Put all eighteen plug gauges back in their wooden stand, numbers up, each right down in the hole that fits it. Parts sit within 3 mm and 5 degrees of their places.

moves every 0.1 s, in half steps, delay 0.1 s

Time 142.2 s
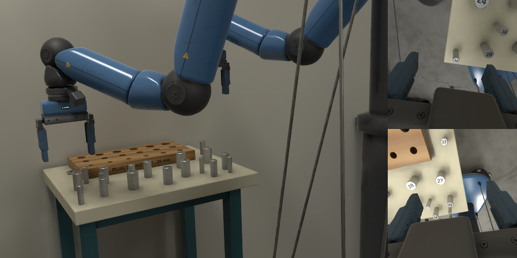C511 R509541588500600500590500543094e569506541 L422562502500600500590500543094e493523469

hold
B502500500
B508501500
B516502500
B522502500
B526502500
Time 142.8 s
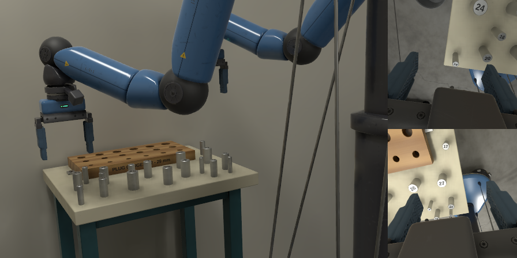C511 R507540591500600500590500543094e567506544 L420562505500600500590500543094e491523472

B528503500
B527503500
B523502501
B516502501
B508501500
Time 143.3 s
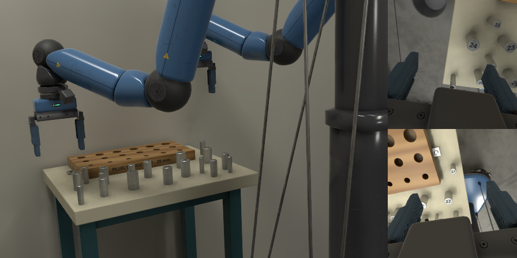C511 R499541604500600500590500543094e559506556 L412562518500600500590500543094e483523484

hold
hold
hold
hold
hold
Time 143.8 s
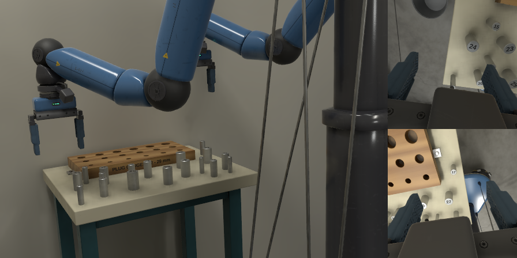C511 R499540604500600500590500543094e558506558 L412562518500600500590500543094e482523486

hold
R500500500 L500500500
hold
hold
R515502505 L509500499500500500460
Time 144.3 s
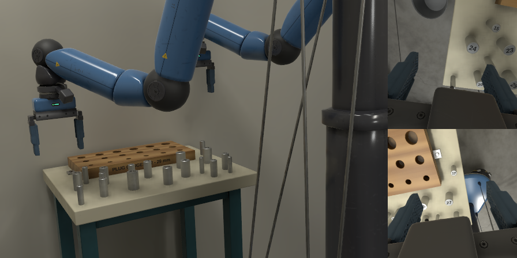C511 R498541605500600500590500543094e558506558 L412562519500600500590500543094e482523486

R530510514 L519504500500500500460
R557520528 L544512503500500500460
R584526537 L571520505
R600532536 L590522505500500500460
R604532531 L599524504500502500473
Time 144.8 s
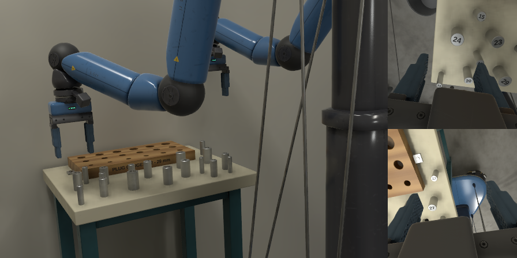C511 R513546611500600500590500543094e566511558 L424565519500600500590500543060e490526483

R604532527 L604526504
R601532522 L599528504
R597532515 L589526503
R589530510 L578522503
R564522507 L553514502502500499500
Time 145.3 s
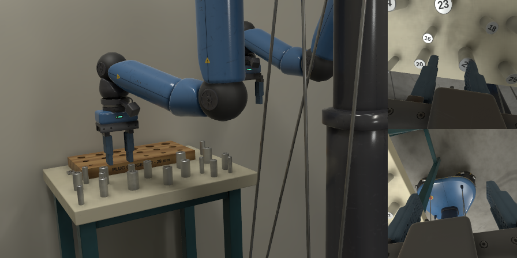C511 R541555617500600500590501543094e582519554 L450572520500600500591500543040e510528472

R537512503 L527506502
R516506499 L510502501
hold
hold
hold
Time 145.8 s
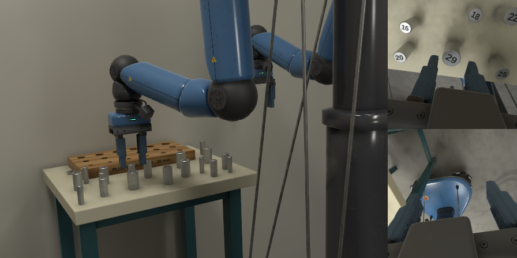C511 R549557618500600500590500543094e587521551 L456574521500600500591500543040e515527468

L498518501
L498536501
L498536501
L500528500500500500460
L500516500
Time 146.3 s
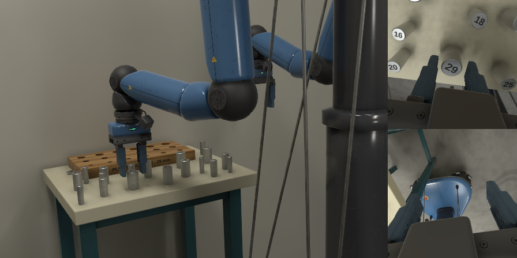C511 R549557618500600500590500543094e587521552 L456580521500600500591500542040e515527468

L500506500
hold
hold
L500500500
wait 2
L500482500
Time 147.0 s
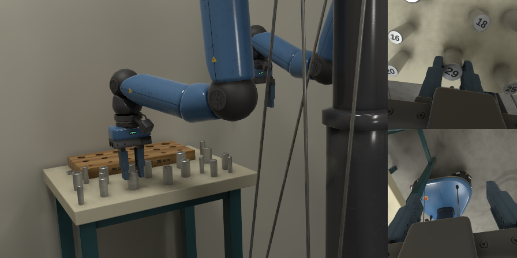C511 R549557618500600500590500543094e587521552 L456582521500600500591500542028e515527468

L501462502
L501442506
L504430514498498501500
L507444538500494500500
L511468566500492500500
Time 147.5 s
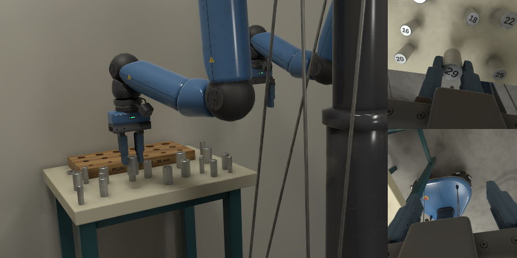C511 R548557618500600500590500543094e587521552 L456571523500600500590500543028e513527469

L516486589500490500500
L519494602500488500500
L519498606502486499500
L519498606502486499500
L519498606502486499500
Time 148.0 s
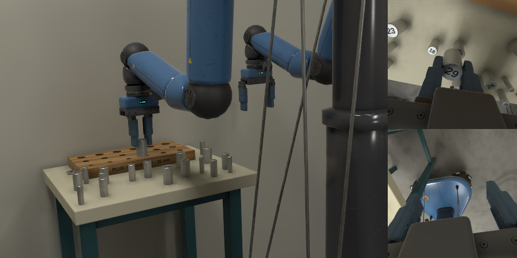C511 R548557618500600500590500543094e587521552 L460567547500600499585501552028e503527482

L519498606502486499500
L519498606502486499500
L517498607503486501500
L518498609501486502500
L520498608500486500500
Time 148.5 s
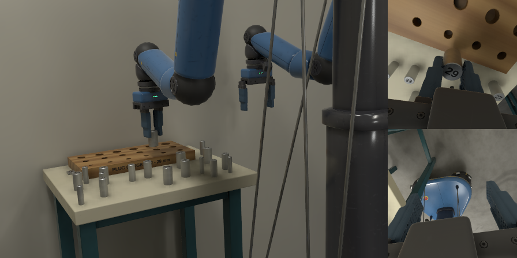C511 R548557618500600500590500543094e587521552 L465567576500600500578500563028e495522503

L519502606502486499500
L516506605503486501500
L515512596503488501500
L514518583502490499500
L509516556502492499500
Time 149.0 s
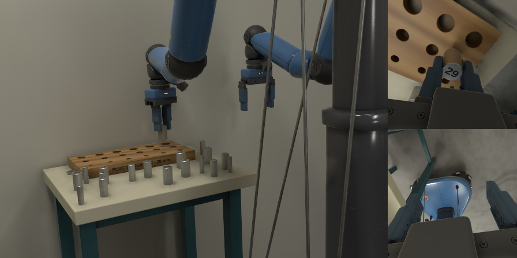C511 R548557618500600500590500543094e587521552 L471569605500600499569501572028e492509528

L504510528
L501506509
hold
hold
hold
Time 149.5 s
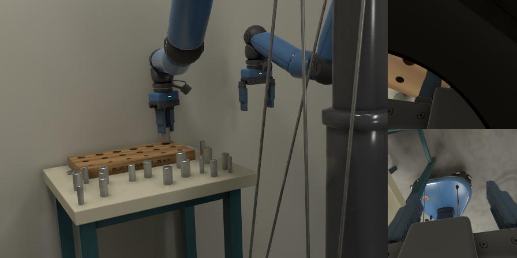C511 R548557618500600500590500543094e587521552 L472572613500600500566500575028e492502536

L497508499
L494518499
L496526500
L498528501
L500522500
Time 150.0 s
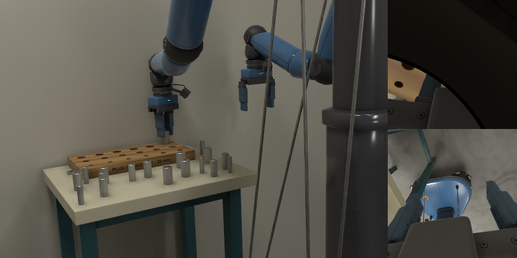C511 R548557618500600500590500543094e587521552 L471576613500600500566500575028e491501537

L500514500
L500508500
L500504500
hold
hold
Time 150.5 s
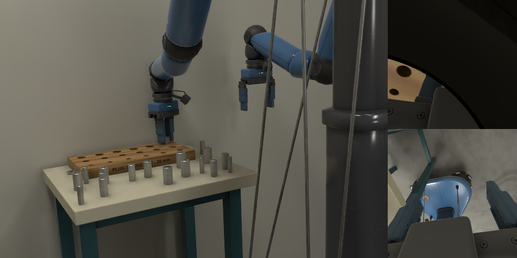C511 R549557618500600500590500543094e587521552 L471580613500600500566500575028e491500538

hold
L500504500500500500512
hold
hold
hold
L500490500
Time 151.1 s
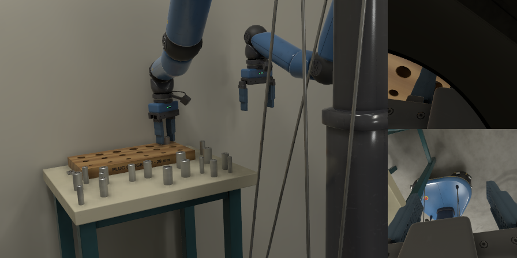C511 R549557618500600500590500543094e587521552 L471581612500600500566500575040e491500538

L500476500
L501466494
L503462489
L507470477
L512486455
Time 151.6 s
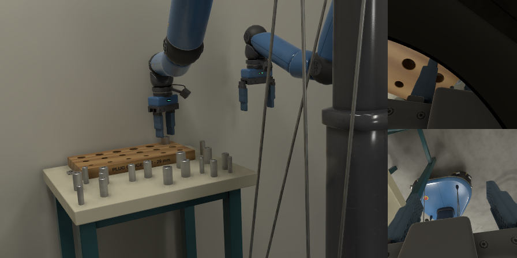C511 R549557618500600500590500543094e587521552 L472574612500600500566500575040e491503535

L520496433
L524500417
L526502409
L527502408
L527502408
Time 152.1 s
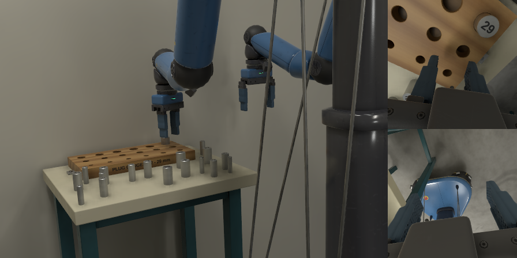C511 R548557618500600500590500543094e587521552 L477572594500600501566500575040e497517516

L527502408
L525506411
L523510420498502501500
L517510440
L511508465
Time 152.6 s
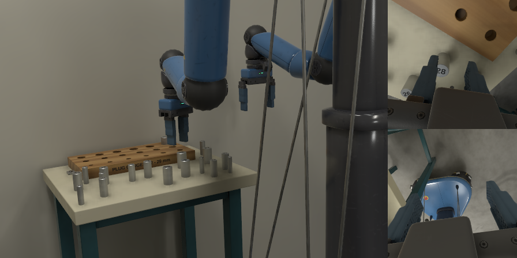C511 R549557618500600500590500543094e587521552 L484573569500600500567500574040e503526492

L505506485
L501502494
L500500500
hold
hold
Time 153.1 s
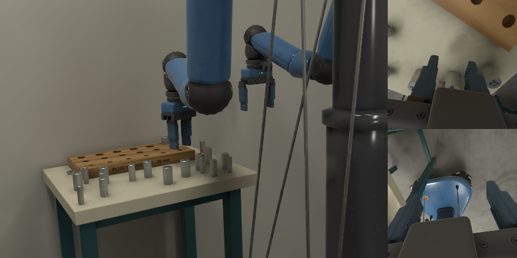C511 R548557618500600500590500543094e587521552 L485574565499600500567500574040e504527488

L527500483500506500500
L554500466500514500500
L562498459500516500500
L557498462500514500500
L535500476499508498500
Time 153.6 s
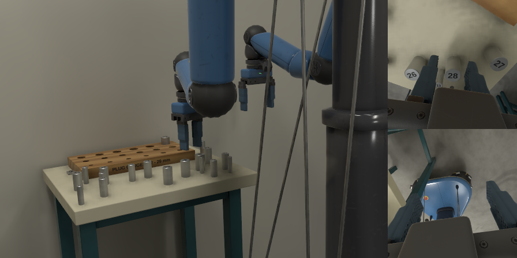C511 R548557618500600500590500543094e587521552 L494574559499600500573501569040e506527481

L512500493
hold
hold
hold
hold
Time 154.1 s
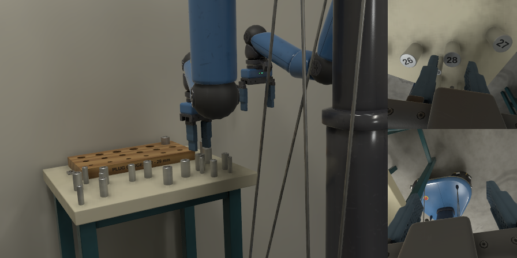C511 R548557618500600500590500543094e587521552 L499574556500600500575500566040e507528478

L500518500
L500536500
L500536500
L500526500502500499460
L500514500
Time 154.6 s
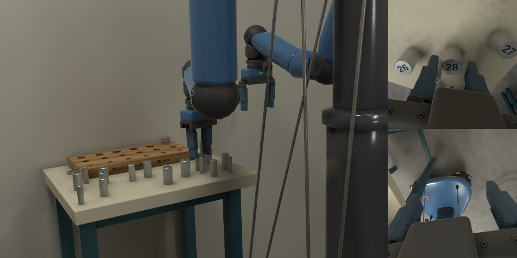C511 R549557618500600500590500543094e587521552 L499580556500600499575500566040e507528477

L500506500
hold
hold
hold
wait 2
L502484499
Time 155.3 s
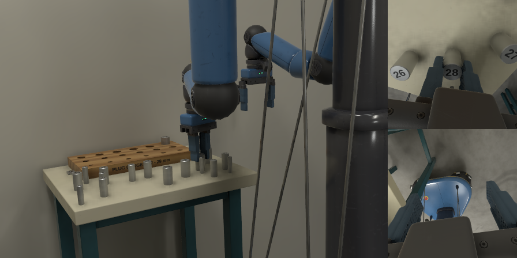C511 R549557618500600500590500543094e587521552 L499582556500600500575500566027e507528477

L500462500
L498440504501502502500
L492430510500504500500
L477446528500508500500
L462468549498512501500
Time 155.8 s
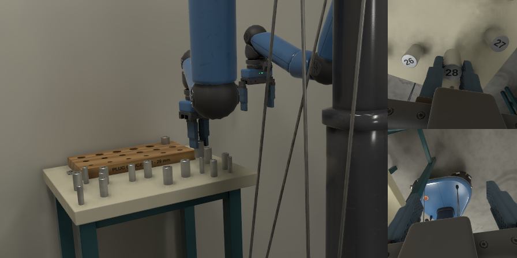C511 R549557618500600500590500543094e587521552 L498571557500600501576499565027e507528479

L449486565498514501500
L439494576500518500500
L437498580500520500500
L438498579501520502500
L439496576501518502500
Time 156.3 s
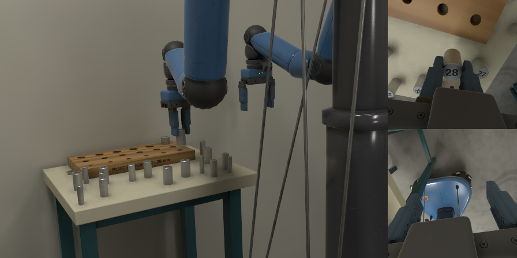C511 R548557618500600500590500543094e587521552 L484567575501600499585500552027e501524499

L440496578503518501500
L440502578503520501500
L439508576501520502500
L444514573501518502500
L452518563501514502500
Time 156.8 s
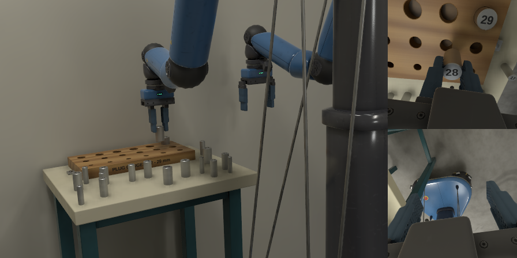C511 R549557618500600500590500543094e587521552 L467568596500600500593500536027e492514521

L469516541502510499500
L486510518502506499500
L496504505501502502500
hold
hold
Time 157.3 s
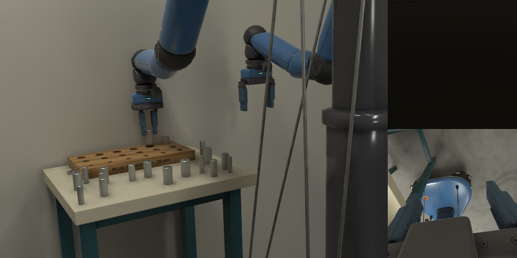C511 R548557618500600500590500543094e587521552 L459572606500600500596500528027e486505531

hold
L500508500
L498520501
L498526501
L500530500
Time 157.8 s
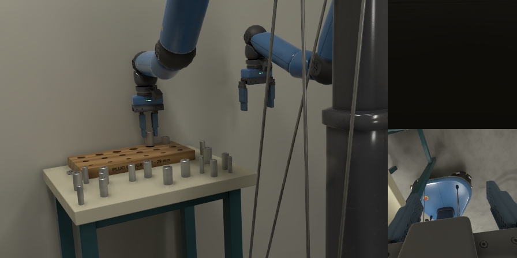C511 R548557618500600500590500543094e587521552 L459574606500600500596500528027e486504532

L500526500
L500516500500500500512
L500508500
hold
L500504500
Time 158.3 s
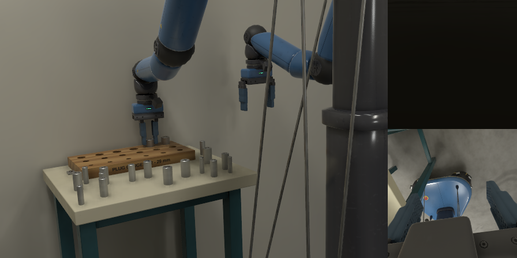C511 R549557618500600500590500543094e587521552 L459580606500600500596500528032e486503533

hold
hold
hold
hold
hold
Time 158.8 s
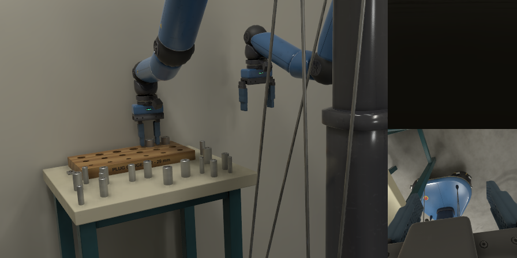C511 R548557618500600500590500543094e587521552 L459581606500600500596500528039e486503534

hold
L502484499
L503470498
L511462491
L523462483
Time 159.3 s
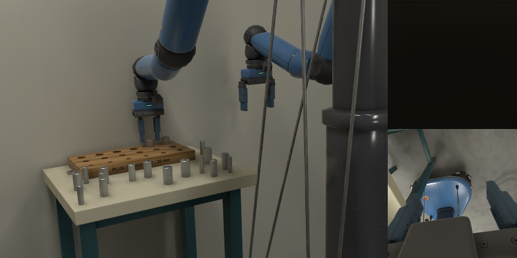C511 R548557618500600500590500543094e587521552 L459576606500600500596500528039e486504532

L544476468
L566492454500500500500
L577500445
L580500443
L580502443
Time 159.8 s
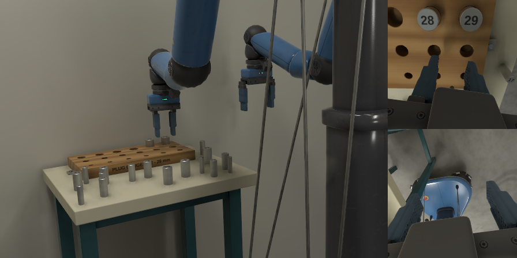C511 R549557618500600500590500543094e587521552 L475572595500600500596500528039e494515520

L580502443
L582502442499498498500
L581504445
L574506449
L563508454
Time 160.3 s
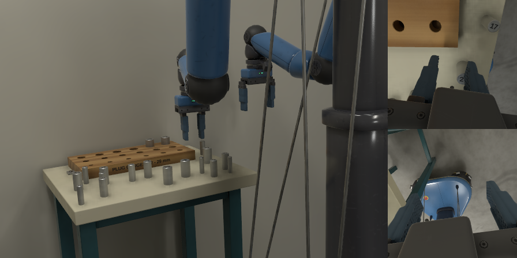C511 R549557618500600500590500543094e587521552 L497572580500600500596500529039e504523502

L542510469
L521508485
hold
hold
L500500500
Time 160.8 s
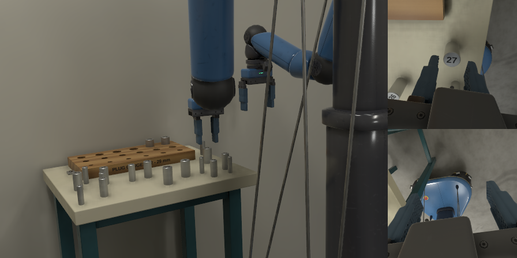C511 R549557618500600500590500543094e587521552 L504574574500600500596500529039e507525495

hold
L502502499
L500518500
L498534501
L498534501
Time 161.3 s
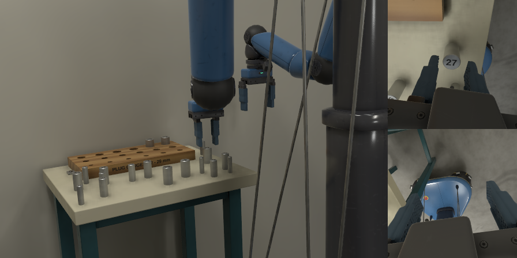C511 R549557618500600500590500543094e587521552 L505577574500600500596500529039e507525495

L500526500500500500461
L500516500
L500506500
hold
hold
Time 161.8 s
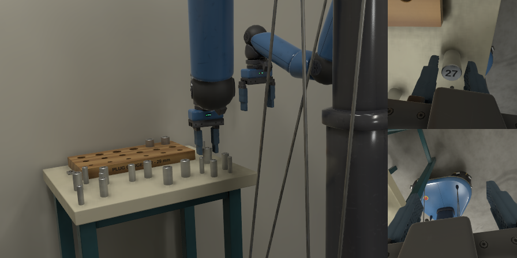C511 R549557618500600500590500543094e587521552 L504582574500600500596500529034e507525494

hold
hold
hold
L500482500
L500462500
L497444502
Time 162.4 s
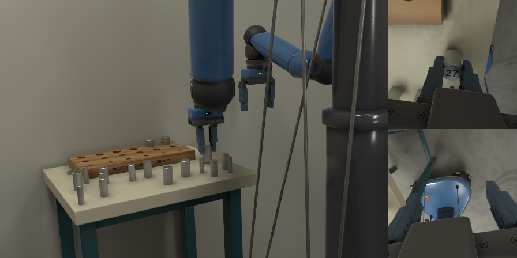C511 R548557618500600500590500543094e587521552 L504580574500600500596500529026e507526494

L489438505
L466454514500498500500
L444476523
L424492533500498500500
L414498540500496500500
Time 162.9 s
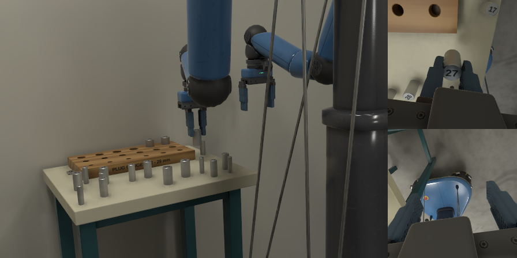C511 R549557618500600500590500543094e587521552 L495569578500600500595500530026e505524499

L409498540
L409496540501498502500
L411496539501496502500
L411498539
L411500539501498502500
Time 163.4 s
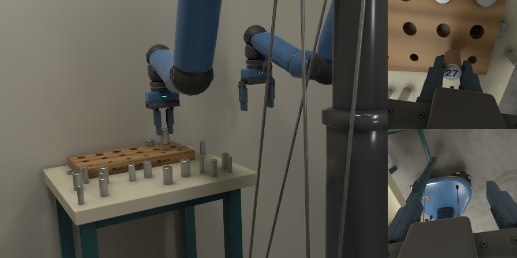C511 R548557618500600500590500543094e587521552 L470569589501600500594499533026e496519512

L411502539501496502500
L419506536
L430510532501498502500
L453510520
L478506509
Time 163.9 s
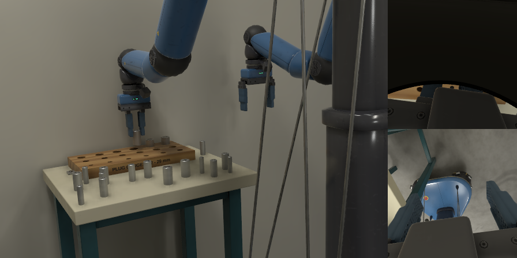C511 R548557618500600500590500543094e587521552 L448571599500600500594500535026e483508526

L493502504
hold
hold
L502498499
hold
L500508500
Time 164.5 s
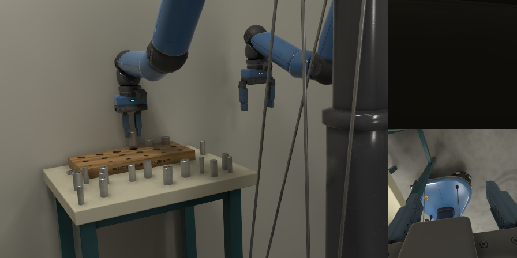C511 R549557618500600500590500543094e587521552 L447572600500600500594500535026e481506528

L500518500
L500526500
L500528500
L500524500
L500516500500500500512
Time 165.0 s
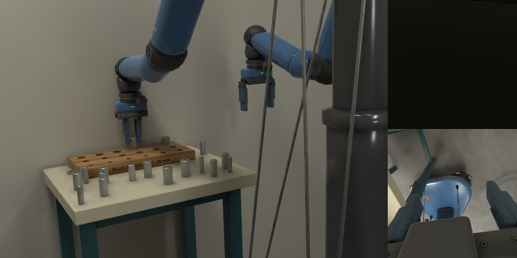C511 R548557618500600500590500543094e587521552 L446578600500600500594500535026e481505529

L502508499
L502504499
L502502499
hold
hold
